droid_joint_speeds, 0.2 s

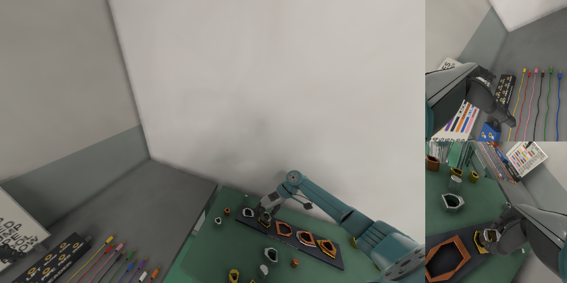R joints 7 50 -4 76 88 -78 -87, 363 -429 67, 0 0 -100, 30 95 0, 34, tips 14 21 124, 24 67 125, 7 73 125. L joints 110 82 -122 129 51 -55 61, 409 341 257, 0 0 -100, -100 0 0, 96, tips 15 12 123, 21 -106 124, 4 -106 125. Torso joints 467. Base. Head -25 30. Camera 108 -38 689, 79 -36 -50, -42 -91 0

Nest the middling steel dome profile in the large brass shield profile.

[0.04, -0.08, -0.04, -0.14, -0.04, 0.06, -0.01, 0.80, 0.000, 0.000, 0.000, 0.000, 0.000, 0.000, 0.000, 0.000, 0.000, 0.00, 0.00, 0.00, 0.00, 0.00, 0.00, 0.00, 0.00, 0.000, 0.000, 0.000, 0.000, 0.000, 0.000, 0.000, 0.000, 0.000, 0.000, 0.000, 0.000, 0.00, 0.00, 0.00]
